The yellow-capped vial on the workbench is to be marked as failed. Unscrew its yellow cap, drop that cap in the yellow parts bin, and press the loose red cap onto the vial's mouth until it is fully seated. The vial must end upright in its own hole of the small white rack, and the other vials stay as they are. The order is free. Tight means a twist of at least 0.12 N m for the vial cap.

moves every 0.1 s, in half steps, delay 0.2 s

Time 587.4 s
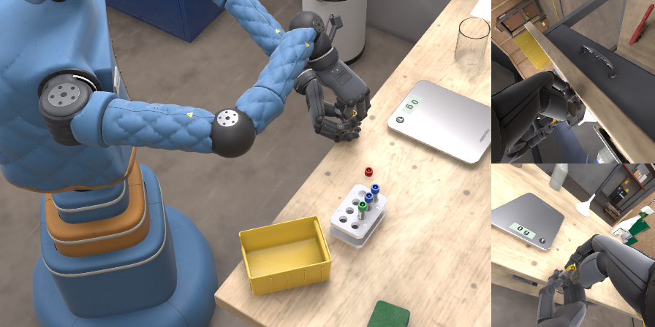C551 R535831547502600500571498430005t518539622i525563625m506558625r486543556e474786498 L539845547592518466537481591000t525454620i525440623m506468583r487451618e453806638

hold
Lm500494510r501511493
hold
hold
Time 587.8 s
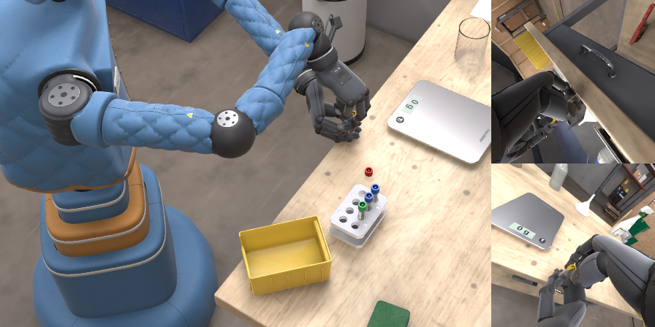C551 R535831547502600500571498430005t518539622i525563625m506557625r486543556e474786498 L539845547592518466537481591000t525454620i525440623m506468583r487451618e453806638

L507494505m500495510
hold
hold
Rt501524489i498477491 Lm500495510
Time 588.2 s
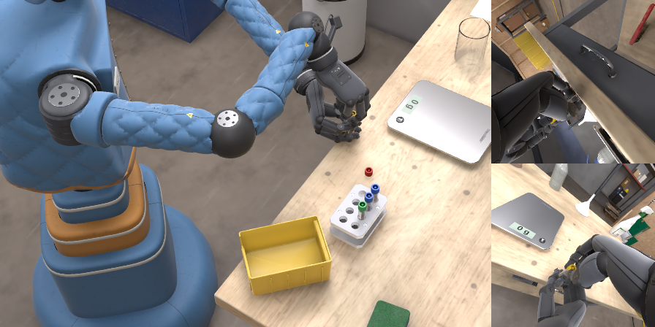C551 R535831547502600500571498430005t518539622i525563625m506557625r486543556e474786498 L539845547592518466537481591000t525454620i525440623m506467582r487451617e453806638

hold
hold
R492512502 L509494504500498500500
R494510501 L509494504499498498500
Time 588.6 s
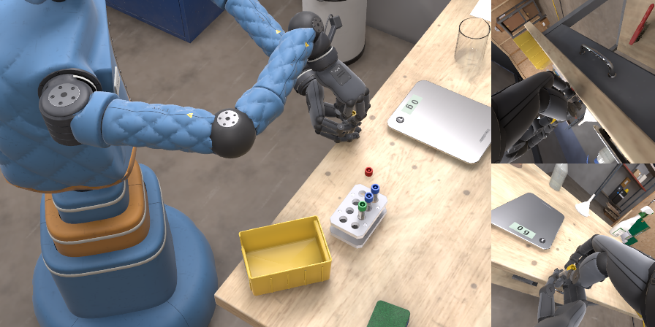C551 R535831547502600500571498430005t518539622i525563625m506557625r486543556e474786498 L539845547592518466537481591000t525454620i525440623m506467582r487451617e453806638

R496506500 L508492502498498496500
R497504499 L505492502497498495500
R500502500 L505492502499498494500
R500500500e502494508 L504492503499498494500
